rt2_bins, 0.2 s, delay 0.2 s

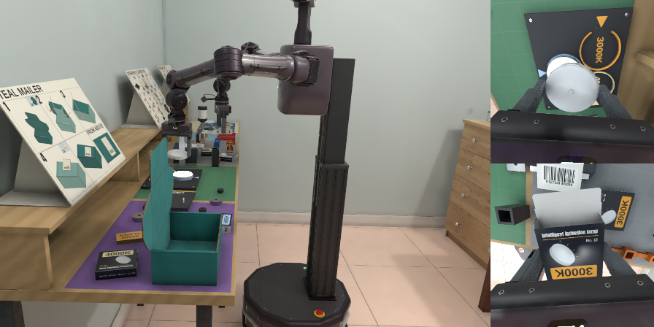R 390 -219 152, 0 0 -100, 28 -96 0, 88. L 547 144 122, 1 -7 -100, 99 -14 2, 83. Base. Camera 311 1614 504, -2 -96 -28, -100 1 3

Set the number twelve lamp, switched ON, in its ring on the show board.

0 128 128 128 128 128 128 61 138 134 127 129 133 188 68 128 128 128
